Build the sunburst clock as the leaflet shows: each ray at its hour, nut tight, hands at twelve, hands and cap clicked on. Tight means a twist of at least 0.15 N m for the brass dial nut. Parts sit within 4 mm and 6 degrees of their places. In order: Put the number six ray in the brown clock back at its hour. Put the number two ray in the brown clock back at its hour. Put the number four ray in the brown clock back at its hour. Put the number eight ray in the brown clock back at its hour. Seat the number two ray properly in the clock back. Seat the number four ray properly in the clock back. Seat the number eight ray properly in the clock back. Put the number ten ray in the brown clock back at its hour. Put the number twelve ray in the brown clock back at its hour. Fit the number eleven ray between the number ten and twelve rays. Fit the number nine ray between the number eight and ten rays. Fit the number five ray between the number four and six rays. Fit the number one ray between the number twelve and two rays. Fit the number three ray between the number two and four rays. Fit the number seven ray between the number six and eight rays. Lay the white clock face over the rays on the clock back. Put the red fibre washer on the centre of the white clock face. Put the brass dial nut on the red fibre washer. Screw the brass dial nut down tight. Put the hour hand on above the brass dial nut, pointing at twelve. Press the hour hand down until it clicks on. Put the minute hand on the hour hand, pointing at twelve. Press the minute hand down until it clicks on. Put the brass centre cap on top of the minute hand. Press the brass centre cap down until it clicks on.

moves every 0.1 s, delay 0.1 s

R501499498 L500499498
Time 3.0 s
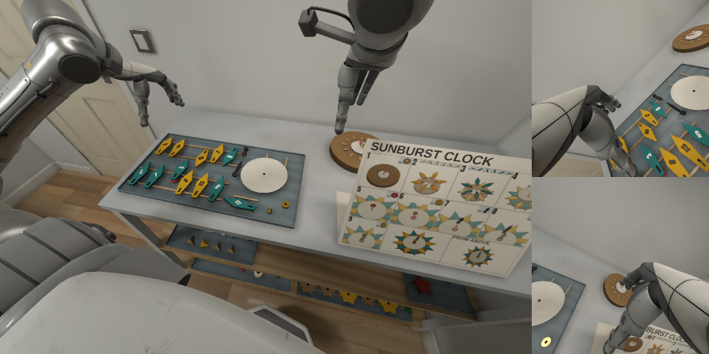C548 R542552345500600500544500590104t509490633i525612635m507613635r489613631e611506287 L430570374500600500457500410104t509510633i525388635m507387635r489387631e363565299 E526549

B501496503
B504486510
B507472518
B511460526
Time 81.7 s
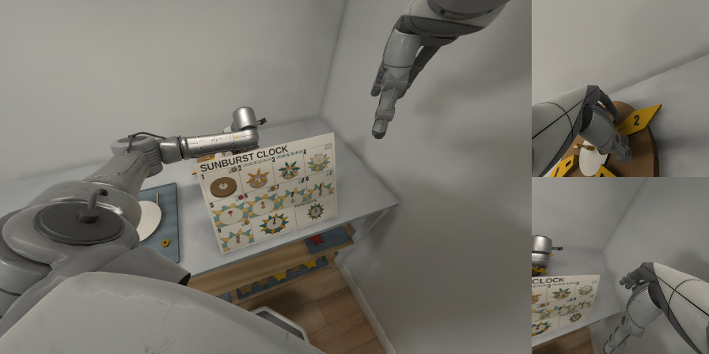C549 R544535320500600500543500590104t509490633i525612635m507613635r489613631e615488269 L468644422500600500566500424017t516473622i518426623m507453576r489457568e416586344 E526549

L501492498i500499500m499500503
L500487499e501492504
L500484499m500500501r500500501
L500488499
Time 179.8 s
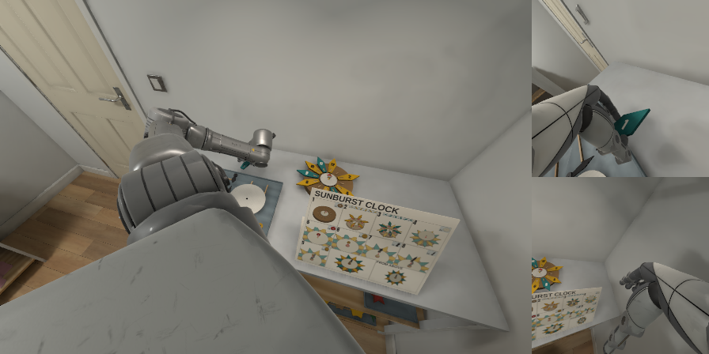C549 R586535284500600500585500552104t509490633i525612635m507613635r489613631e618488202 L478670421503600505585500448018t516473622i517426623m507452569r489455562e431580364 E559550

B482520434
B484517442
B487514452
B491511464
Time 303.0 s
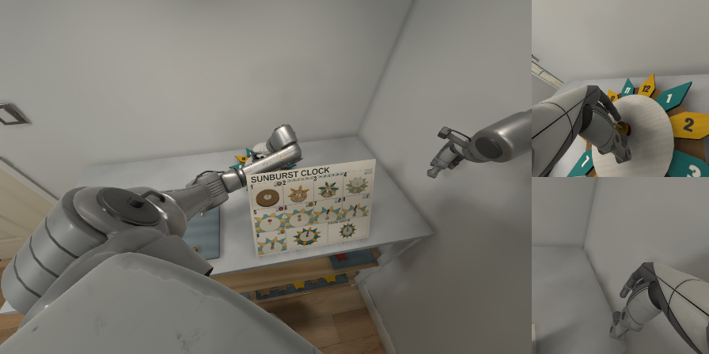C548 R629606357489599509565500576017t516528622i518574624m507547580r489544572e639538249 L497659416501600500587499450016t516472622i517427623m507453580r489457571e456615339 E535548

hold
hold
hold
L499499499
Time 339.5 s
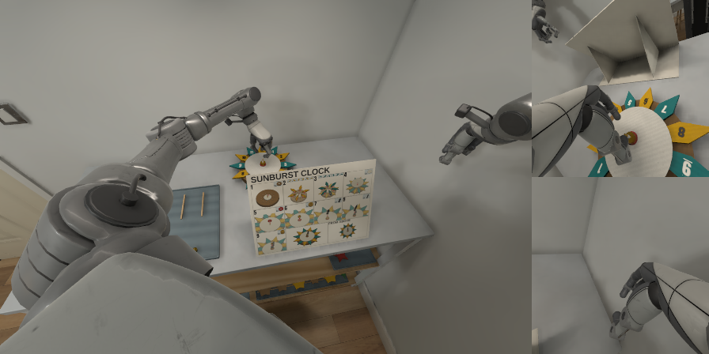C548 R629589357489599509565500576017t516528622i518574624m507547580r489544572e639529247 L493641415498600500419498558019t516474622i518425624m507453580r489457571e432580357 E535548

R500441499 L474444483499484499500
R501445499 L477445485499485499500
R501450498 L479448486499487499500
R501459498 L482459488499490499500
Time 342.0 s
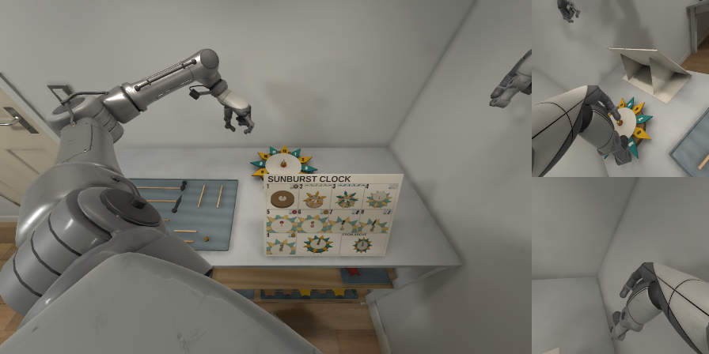C548 R629550357489599509565500576017t516528622i518574624m507547580r489544572e635513244 L476605405499600499403500526019t516474622i518425624m507453580r489457571e401560349 E535548

B515477572
L499499498 B515478568
B514480561
B511483553
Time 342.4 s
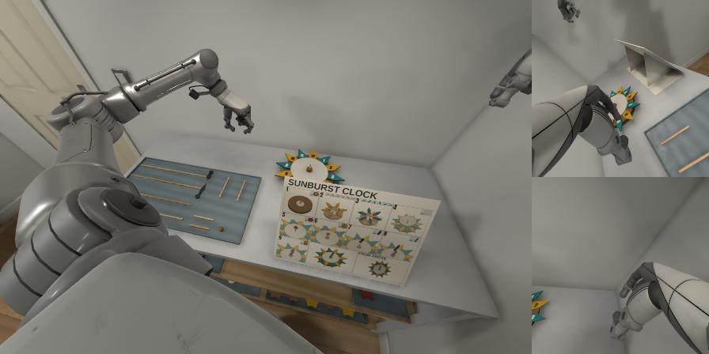C548 R629550357489599509565500576017t516528622i518574624m507547580r489544572e635513244 L476606404500600499403500526019t516474622i518425624m507453580r489457571e401560348 E535548

B508487541
B506491528
B503495513
hold
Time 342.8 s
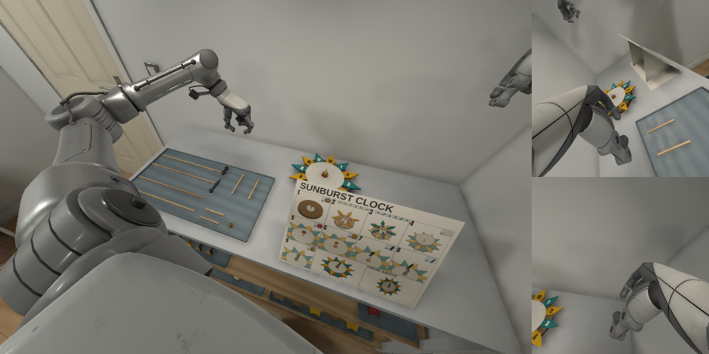C548 R629551357489599509565500576017t516528622i518574624m507547580r489544572e635513246 L476606404500600499403500526019t516474622i518425624m507453580r489457571e399560346 E535548

hold
hold
hold
hold
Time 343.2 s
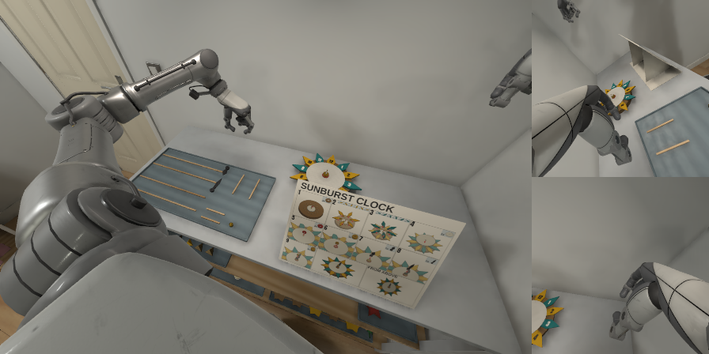C548 R629550357489599509565500576017t516528622i518574624m507547580r489544572e636513247 L476606404500600500403500526019t516474622i518425624m507453580r489457571e399560346 E535548

R500501498 L500500498
R500506498e499509503 L500506498e503509502
R501514497e499517503 L500514498e504518502
R501522498e499523503 L501521498e504524502
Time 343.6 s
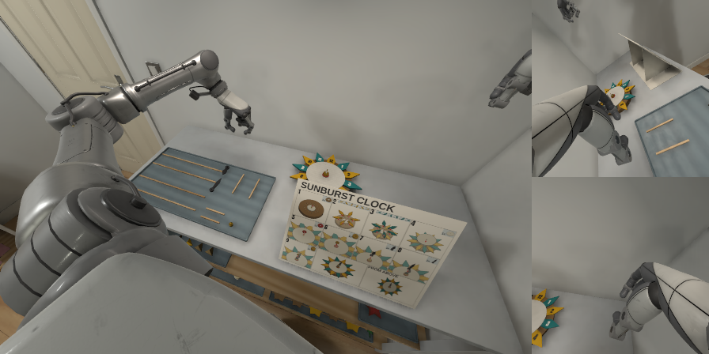C548 R629551357489599509565500576017t516528622i518574624m507547580r489544572e636512247 L476606404499600499403500526019t516474622i518425624m507453580r489457571e399559346 E535548

R500525499e500525503 L501524499e504525502
R500522499e499523503 L500522499e503523502
R500519498e499522503 L500519498e503523502
R500517497e499522503 L500516498e503522502
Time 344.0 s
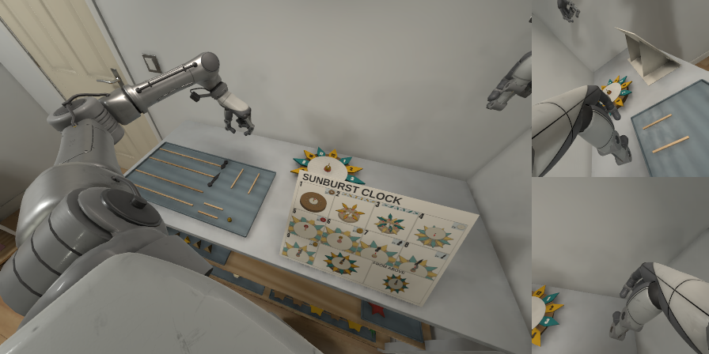C548 R629552357489599509565500576017t516528622i518574624m507547580r489544572e636512247 L476607404499600499403500526019t516474622i518425624m507453580r489457571e399560346 E535548

R500512497e498519503 L500511498e503519503
L500504498
hold
hold
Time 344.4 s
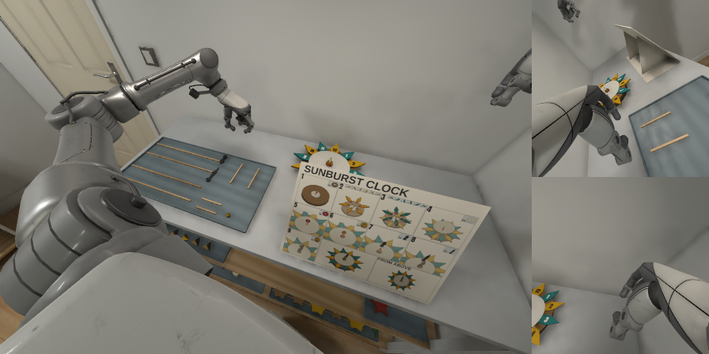C548 R629550357489599509565500576017t516528622i518574624m507547580r489544572e636513247 L476605404500600500403500526019t516474622i518425624m507453580r489457571e399560346 E535548

hold
hold
L494507502500500502500t501498500i500502500
L487516507500500504500t500495499i500505498r500500499
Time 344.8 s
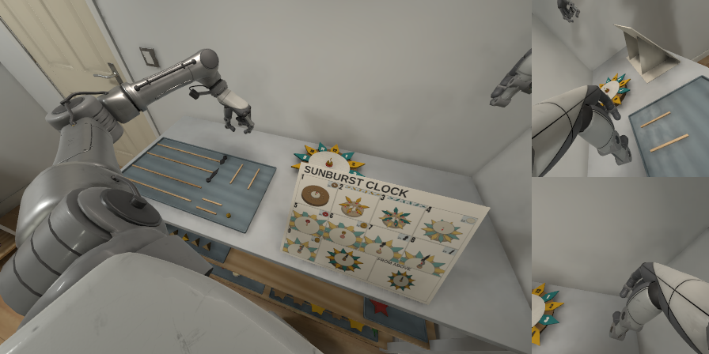C548 R629550357489599509565500576017t516528622i518574624m507547580r489544572e636513247 L476606405499600500403499526019t516474622i518425624m507453580r489457571e399560346 E535548

L480528512499501507500t500499500i500501500r500500501
L473539516499501509500t500500501i500500501
L470546518499502510500t500501501i500499501r500500501
L470548518500504511500
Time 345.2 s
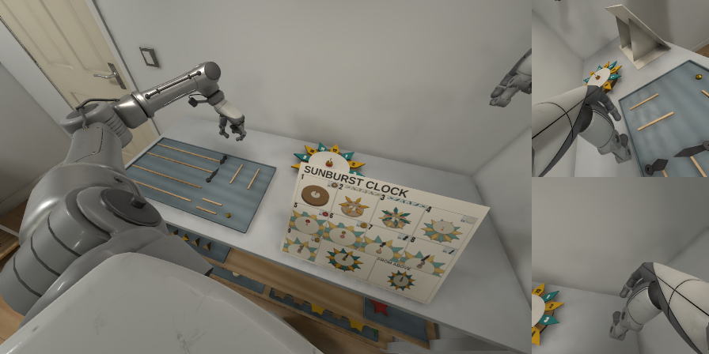C548 R629550357489599509565500576017t516528622i518574624m507547580r489544572e636513247 L465620411489599498404490527016t516472622i518427624m507453580r489457572e402564348 E535548

L474548516500504510500
L478545512500504509500
L487535507501503506500
L495524502
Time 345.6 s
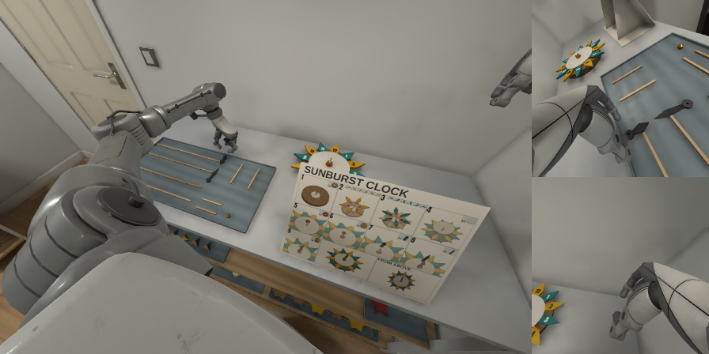C548 R629550357489599509565500576017t516528622i518574624m507547580r489544572e636513247 L454641418476597497408478533016t516472623i518427624m507453580r489457572e411573351 E535548

L499511499
L500502498
hold
hold
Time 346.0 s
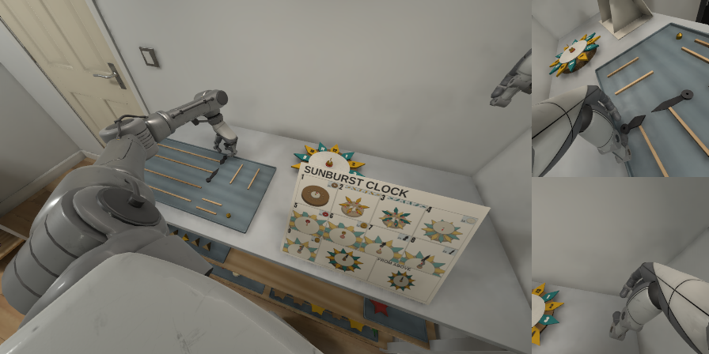C548 R629550357489599509565500576017t516528622i518574624m507547580r489544572e636513247 L453646418475597498408477533016t516472623i518427624m507453580r489457572e413576351 E535548

hold
hold
L500499499
hold
L500499499
L500498499
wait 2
Le503492504
